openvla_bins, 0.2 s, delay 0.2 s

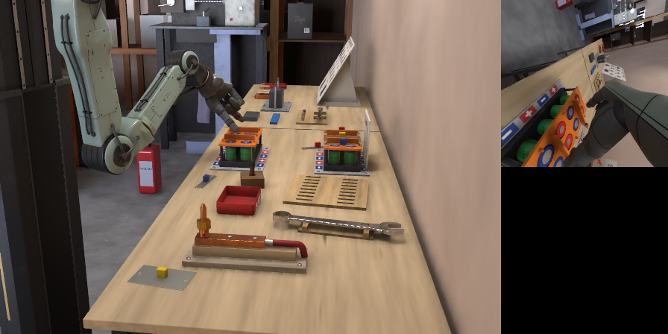R -39 -134 1719, 63 76 16, 12 -30 95, 77, tips 19 -10 148, 19 121 150, 8 52 90, -13 48 80. Base. Camera 513, 0 -95 -31

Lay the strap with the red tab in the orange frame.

128 126 127 128 128 128 172 128 128 128 128 128 128 128 128 128 128 128 128 128 128 128
